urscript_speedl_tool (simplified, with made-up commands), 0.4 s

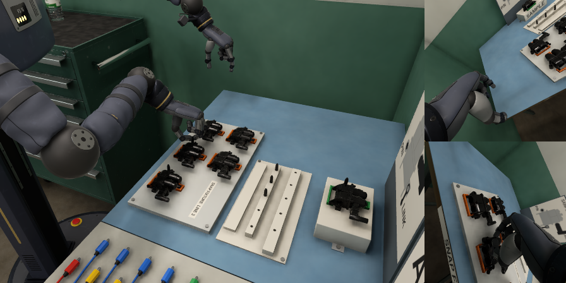R -61 523 726, 15 95 -28, 97 -8 24, 0, tips 17 37 106, 19 54 108, 7 46 62, -10 43 55, -22 42 51. L 20 429 1038, 1 100 0, -91 1 41, 45, tips 15 -6 124, 15 -87 125, 6 -44 74, -10 -40 66, -22 -39 60. Base. Camera 552, -1 59 81, 100 2 0

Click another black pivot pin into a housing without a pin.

right: speedl(in_tool([0.005, -0.003, 0.020, 0.00, 0.00, 0.00]), a=5)
right: rq_move(255)
right: set_thumb([0.000, 0.000, 0.000])
right: set_index([0.000, 0.000, 0.000])
right: set_middle([0.000, 0.000, 0.000])
right: set_ring([0.000, 0.000, 0.000])
right: set_little([0.000, 0.000, 0.000])
left: speedl(in_tool([0.000, 0.000, 0.000, 0.00, 0.00, 0.00]), a=5)
left: rq_move(137)
left: set_thumb([0.000, 0.000, 0.000])
left: set_index([0.000, 0.000, 0.000])
left: set_middle([0.000, 0.000, 0.000])
left: set_ring([0.000, 0.000, 0.000])
left: set_little([0.000, 0.000, 0.000])
set_base([0.000, 0.000, 0.000])
